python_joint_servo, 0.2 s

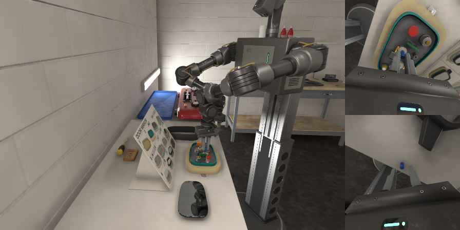R joints 70 12 -130 131 -68 -43 12, 236 -169 50, 0 0 -100, 27 -96 0, 31. L joints 81 6 -115 92 -64 -10 79, 458 64 87, 0 0 -100, 99 -12 0, 13. Torso joints 941. Base. Camera 980 870 625, -36 -87 -35, -92 38 0
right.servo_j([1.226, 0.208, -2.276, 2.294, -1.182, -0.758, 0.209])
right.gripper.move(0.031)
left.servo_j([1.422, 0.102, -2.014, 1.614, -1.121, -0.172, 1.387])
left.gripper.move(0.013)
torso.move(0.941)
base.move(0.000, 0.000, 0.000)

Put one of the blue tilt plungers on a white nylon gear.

right.servo_j([1.226, 0.208, -2.276, 2.294, -1.183, -0.758, 0.210])
left.servo_j([1.407, 0.101, -2.021, 1.599, -1.110, -0.180, 1.374])
left.gripper.move(0.000)
